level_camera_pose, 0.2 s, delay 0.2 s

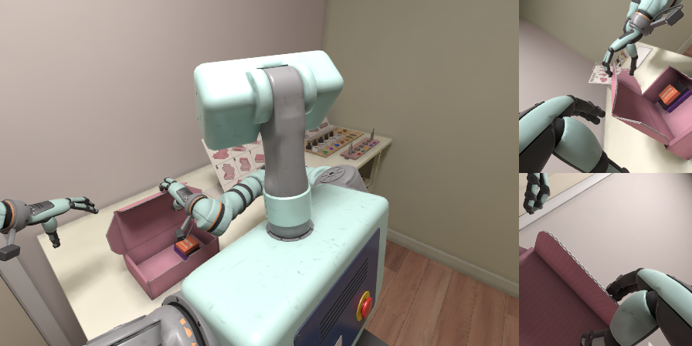R -261 415 617, -58 61 54, -45 -79 41, 47, tips 13 11 104, 17 72 104, 3 70 105. L -432 396 473, 1 92 38, -48 34 -81, 81, tips 13 11 103, 18 -90 104, 3 -89 105. Base. Camera 632, 0 47 88, 100 0 0
R435604404442561554455421541047t500500500i500500500m500500500 L392599368501592538452534419081t500500500i500500500m500500500 B500500500

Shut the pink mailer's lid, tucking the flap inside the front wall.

R434598408444575535439434543081t500479499i500516500m500520500 L395609382529591529464539415081
